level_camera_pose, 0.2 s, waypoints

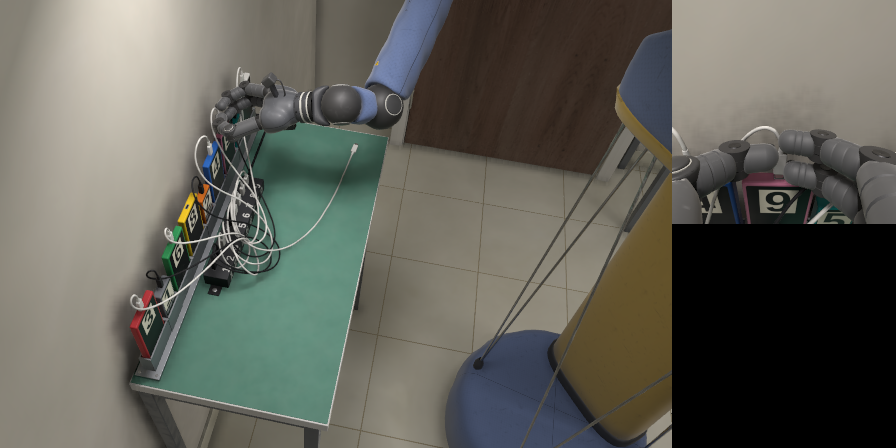R -199 899 967, -93 31 21, 23 1 97, 1, tips 0 -17 158, 15 4 159, -15 10 161. Base. Camera 1889, 3 79 61, 100 -4 0
R450725492407531521523501597001t500500500i500500500m500500500 B500500500

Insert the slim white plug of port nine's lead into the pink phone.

R451726492405524522523501597000t500508496i500495498m500492496
